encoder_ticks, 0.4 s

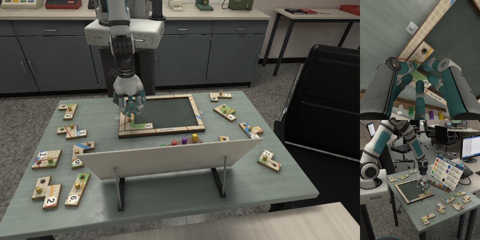R joints -21 31 124 3 24 -70, 460 155 73, 1 2 -100, 3 100 2, 31, tips 0 -24 146, 23 -7 147, 14 19 147, -13 18 146, -22 -7 146. Torso joints 725. Base. Camera 1134 364 568, -79 -2 -62, -6 100 4
1815,2400,3456,2078,2324,1247,31,0,-24,146,23,-7,147,14,19,147,-13,18,146,-22,-7,146,725,0,0,2048

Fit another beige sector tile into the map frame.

1684,2390,3475,2067,2320,1293,30,0,-24,146,22,-7,147,14,19,146,-14,19,146,-22,-8,147,725,0,0,2048
